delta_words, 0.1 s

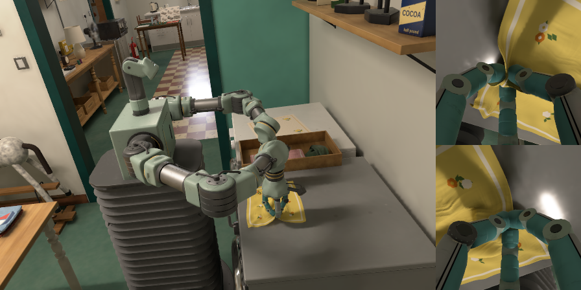R 107 765 919, 0 100 0, -88 0 -47, 0, tips 0 -3 147, 5 2 146, -9 7 147. L 111 766 1109, 0 100 0, 85 0 -53, 2, tips 0 7 147, 8 -6 148, -8 -6 147. Base. Camera 1652, -6 46 89, 99 13 0

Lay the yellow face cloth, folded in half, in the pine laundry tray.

R left 1 up 11 tipaway 0 open 40t500529479i469483471m534479469 L left 1 up 11 near 1 open 36t500471479i465521467m534521467 B500500500
